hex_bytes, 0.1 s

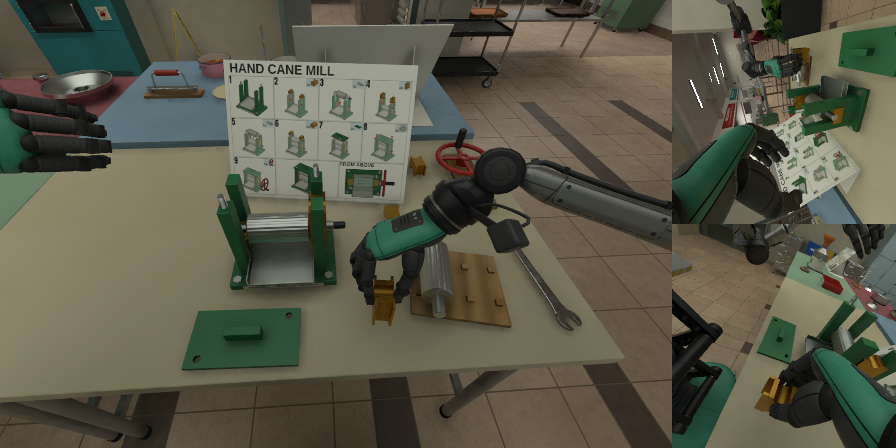R 75 387 218, -3 96 -26, -100 -1 10, 23, tips 15 29 127, 22 67 128, 3 68 130, -12 78 122, -27 80 109. L -323 212 314, 12 57 81, -99 0 14, 47, tips 15 -16 125, 21 -78 125, 4 -78 125, -12 -78 122, -28 -80 109. Base. Head -3 40. Camera 1294, 0 74 68, 100 -1 0

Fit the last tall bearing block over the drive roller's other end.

8248947118047FE7EEEA2800800800800800800800800800800800800800800800800800800800800800835800800800800800800800800800800800800800800800800800800800800
